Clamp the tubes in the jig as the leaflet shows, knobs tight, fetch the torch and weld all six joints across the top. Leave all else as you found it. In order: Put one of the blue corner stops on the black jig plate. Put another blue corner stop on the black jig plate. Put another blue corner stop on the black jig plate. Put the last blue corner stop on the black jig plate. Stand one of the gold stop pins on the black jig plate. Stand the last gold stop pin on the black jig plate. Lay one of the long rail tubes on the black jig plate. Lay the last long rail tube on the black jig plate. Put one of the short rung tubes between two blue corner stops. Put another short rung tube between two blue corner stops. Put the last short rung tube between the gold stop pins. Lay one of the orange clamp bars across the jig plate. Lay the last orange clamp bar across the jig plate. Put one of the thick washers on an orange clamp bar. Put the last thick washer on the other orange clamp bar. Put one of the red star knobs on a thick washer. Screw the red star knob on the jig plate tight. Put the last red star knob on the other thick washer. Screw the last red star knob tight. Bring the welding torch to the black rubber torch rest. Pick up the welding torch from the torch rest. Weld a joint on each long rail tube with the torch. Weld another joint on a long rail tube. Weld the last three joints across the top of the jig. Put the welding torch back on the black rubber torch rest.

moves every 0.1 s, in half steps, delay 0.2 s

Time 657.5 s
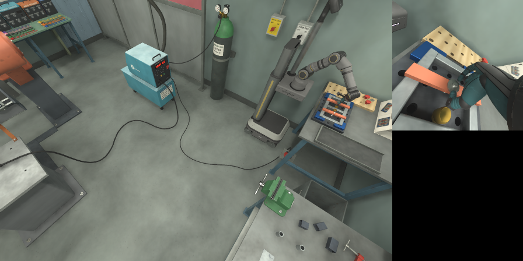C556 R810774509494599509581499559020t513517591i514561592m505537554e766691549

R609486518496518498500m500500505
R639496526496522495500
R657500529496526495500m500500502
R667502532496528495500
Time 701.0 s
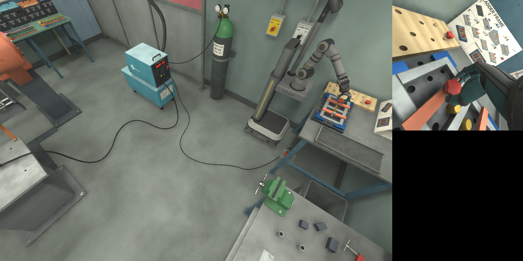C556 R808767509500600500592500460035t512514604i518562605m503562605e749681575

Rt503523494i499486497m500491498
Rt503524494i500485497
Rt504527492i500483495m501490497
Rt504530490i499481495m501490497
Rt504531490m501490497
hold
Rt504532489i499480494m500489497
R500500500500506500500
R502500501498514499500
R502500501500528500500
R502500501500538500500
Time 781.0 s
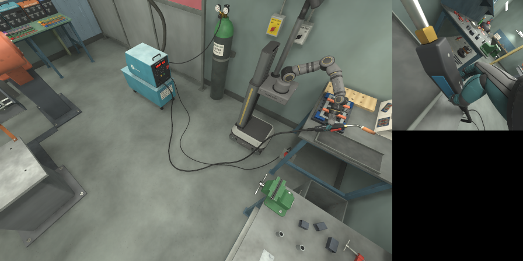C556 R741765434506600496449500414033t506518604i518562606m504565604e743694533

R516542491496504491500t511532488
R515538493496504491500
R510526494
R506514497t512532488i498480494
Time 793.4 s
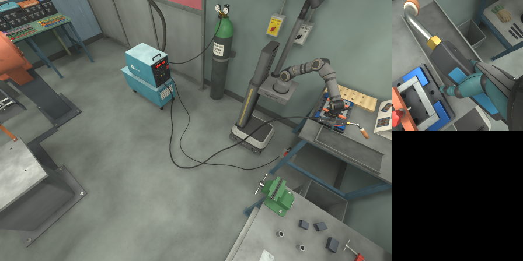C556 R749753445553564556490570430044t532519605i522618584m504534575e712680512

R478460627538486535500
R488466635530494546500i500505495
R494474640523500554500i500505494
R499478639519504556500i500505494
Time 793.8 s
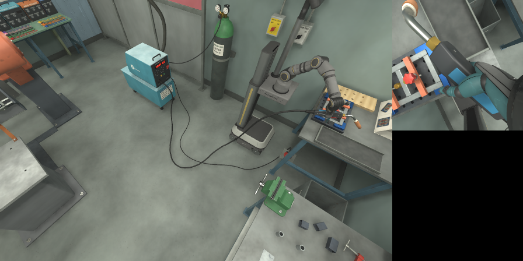C556 R743746462542551575495583445044t531518605i522616587m504534575e710677516

R499480632515504556500i500505494
R500484612513504551500i501505494
R499486586511504542500i501504494
R500490555510504533500
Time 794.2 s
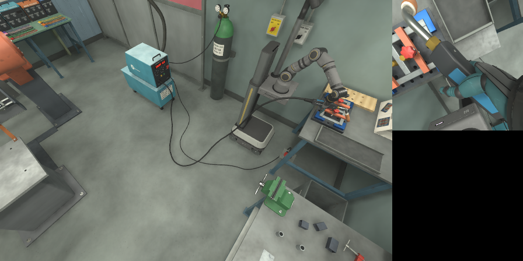C556 R743743485530553579475584453047t531518605i522622580m504535575e707668532

hold
hold
hold
hold
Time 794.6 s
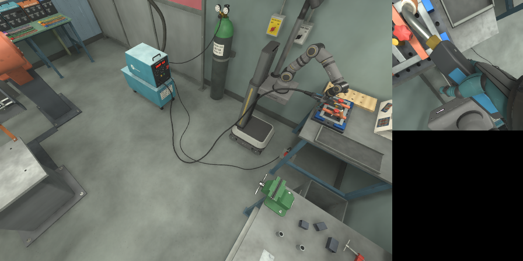C556 R742742494525555580465582455048t531518605i523623579m504535575e705667535

hold
hold
R497496501
R499498502
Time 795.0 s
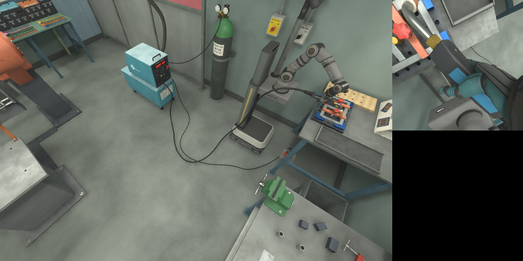C556 R743742494525554580465582455048t531518605i523623579m504535575e705667535

R498498504
hold
hold
hold
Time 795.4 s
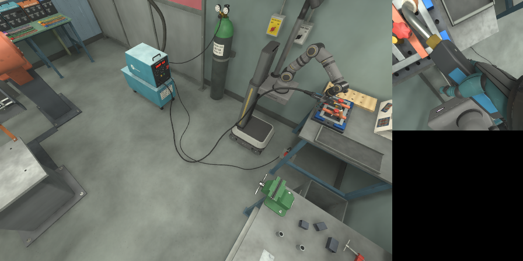C556 R742742494524554580465582455048t531518605i523623579m504535575e705667535

hold
hold
hold
hold
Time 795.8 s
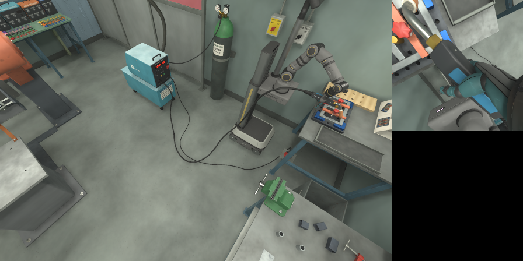C556 R742742495524554580465582455048t531518605i523623578m504535575e705667536

hold
hold
hold
hold
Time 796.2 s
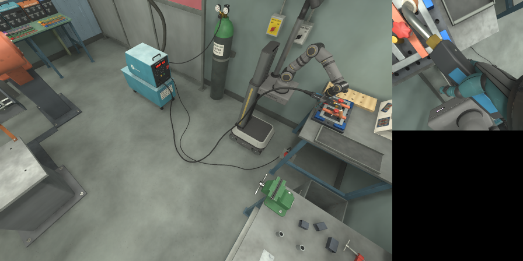C556 R742742495524554580465582455048t531518605i523623578m504535575e705667536

hold
hold
hold
R501502498508504514500
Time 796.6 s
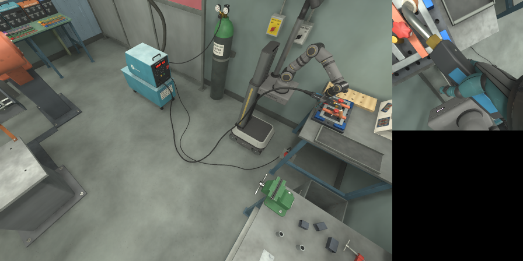C556 R742742495524554580465582455048t531518605i523623578m504535575e705667536

R502508496512506516500
R502510496
hold
hold
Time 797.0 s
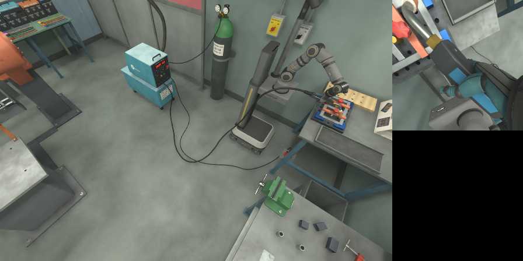C556 R743743494525553581464583457048t531518605i523623578m504535575e707667534

hold
hold
Ri498489513
hold
Ri498492509
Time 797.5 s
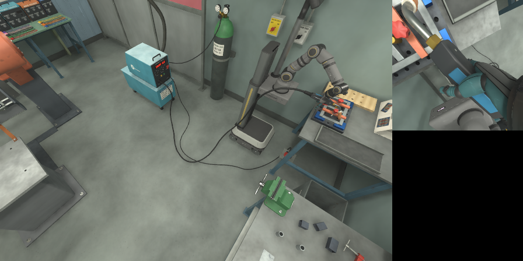C556 R743744494525552581463583458048t531518605i523623578m504535575e707668534

Ri499501499
Ri500503497
Rt501516498m500493489
Ri501499501
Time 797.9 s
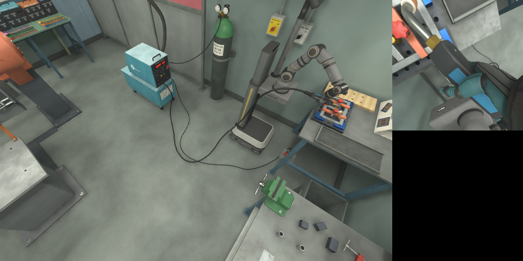C556 R743744494525552581463583458044t531518605i521615587m504535575e707668534

hold
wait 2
Ri498490509
hold
Ri498492507
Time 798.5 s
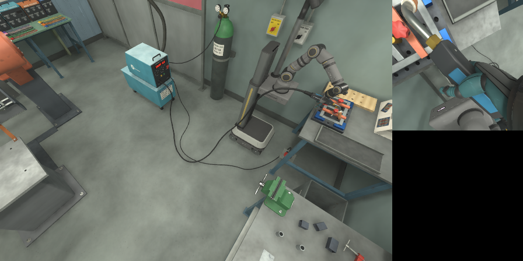C556 R743744494525552581463583458045t531518605i522616587m504535575e707668534

Ri499498502
hold
hold
Rt501516498i500498501m500493489
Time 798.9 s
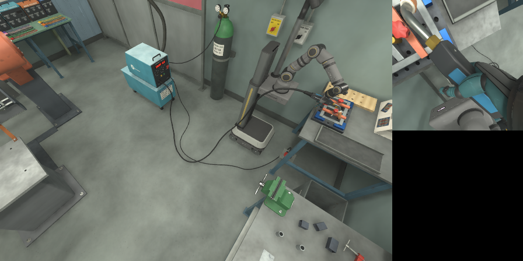C556 R743744494525552581463583458043t531517606i521611591m504535576e707668534

hold
hold
hold
hold
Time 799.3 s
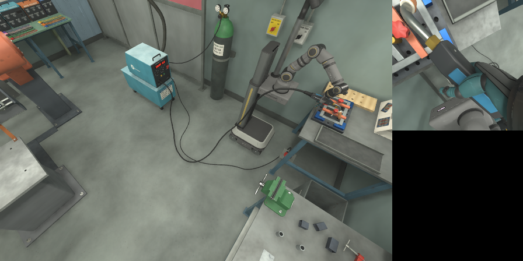C556 R743744494525552581463583458043t531517605i521611592m504535576e707668534

Ri498489508
Ri498488508
Ri498490507
Ri500496503
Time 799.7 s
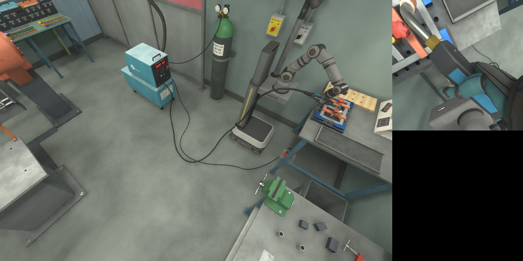C556 R743744494525552581463583458041t531517605i520608594m504535576e707668534

Ri500499501
hold
Rm500493489
hold
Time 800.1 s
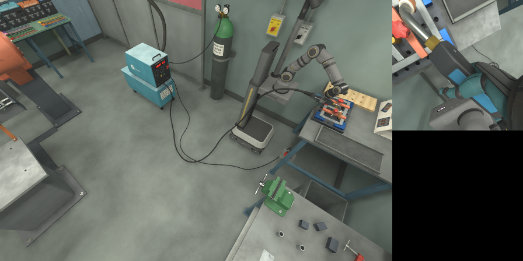C556 R743744494525552581463583458042t530516605i520605596m504535576e707668534

hold
R505502503
R513512505
R518522501
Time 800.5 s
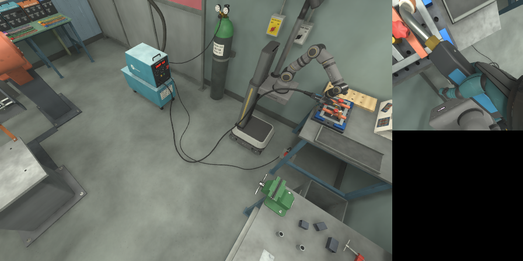C556 R743744494525552581463583458042t530516605i520606595m504535576e707668534

R518530492
R512524486507504517500
R507516488
R500506491
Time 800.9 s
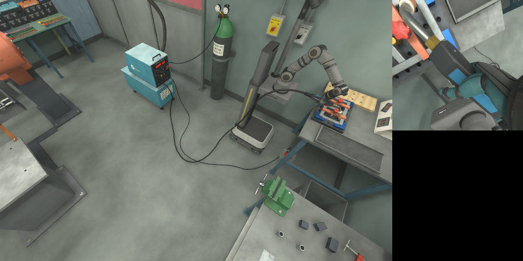C556 R746748494525552582463583458042t530516605i520606595m504535576e710669532

hold
R496498495
R496496495
hold
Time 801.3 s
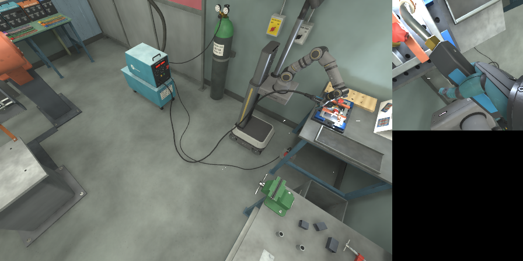C556 R746750493524552582461583459042t530516605i520606595m504535576e711670531

R496496495
hold
R496496495
hold
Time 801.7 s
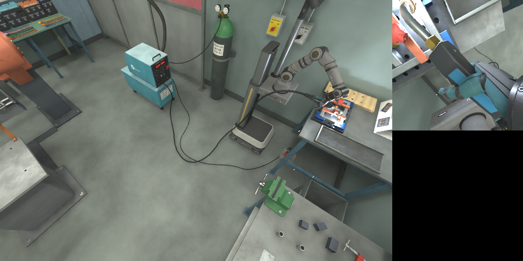C556 R745750492524552582461582459042t530516605i520606595m504535576e712670531

R496496495
hold
R496496495
hold
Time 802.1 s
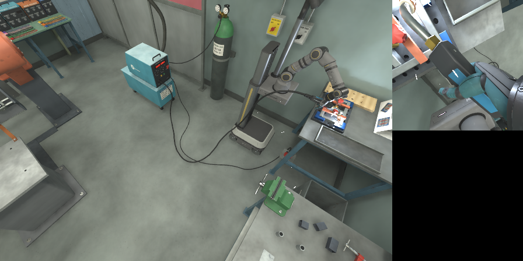C556 R745750491524552582461582459042t530516605i520606595m504535576e712670530

R496496495
hold
R496496495
hold
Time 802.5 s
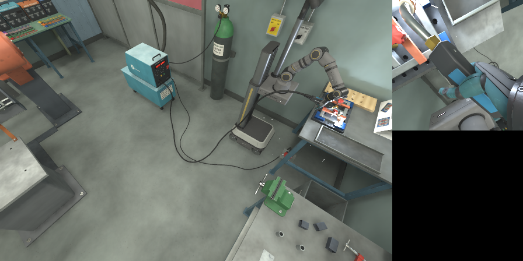C556 R744750491524552582461582459042t530516605i520606595m504535576e712671530

R495496497
R495496497
R496496495
hold
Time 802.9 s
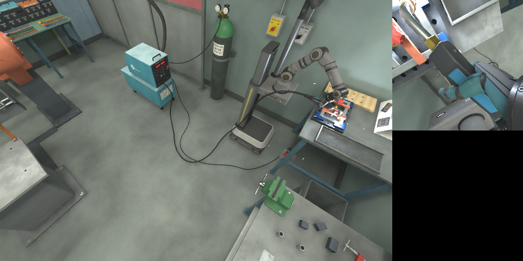C556 R744750490524552582461582459042t530516605i520606595m504535576e712671530

R497496496
R497496496
R496496495
R496496495
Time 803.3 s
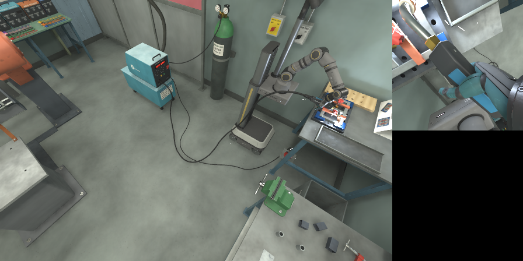C556 R744749490524552582461582459042t530516605i520606595m504535576e712671529

R496496495
R495496497
R495496497
R495496497
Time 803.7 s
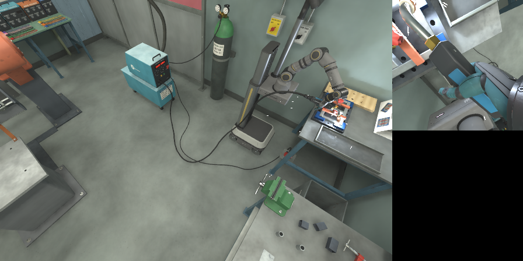C556 R743749489524552582461582459042t530516605i520606595m504535576e712671529

R497496496
R497496496
R497492501
R490476510
